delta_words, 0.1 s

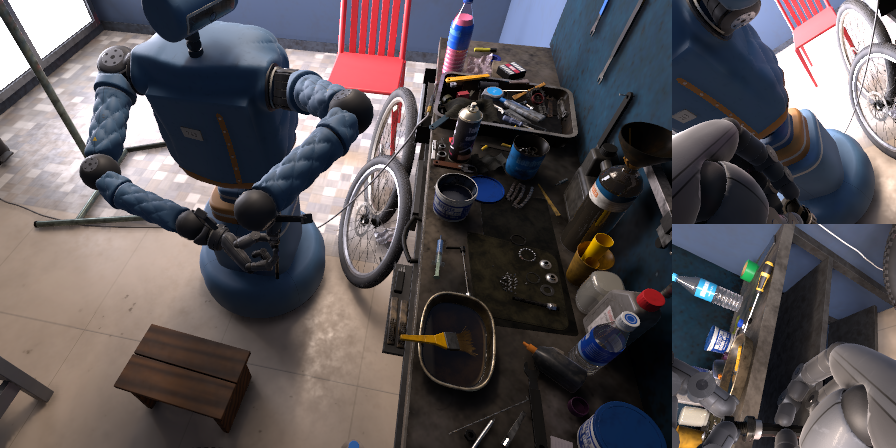R -135 790 590, 97 -3 23, 22 44 -87, 0, tips 17 36 107, 24 52 109, 6 45 63, -14 43 56. L -139 731 590, 0 100 -1, 15 -1 -99, 7, tips 16 -36 122, 25 -61 125, 6 -57 123, -13 -40 64. Camera 876, 0 76 65, 100 0 0

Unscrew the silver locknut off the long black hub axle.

R up 1t506515495i499481481m500500500r500500500 L right 1 away 1 ccw 27 tipleft 1 close 7t502485495i499512496m500503499r500500497
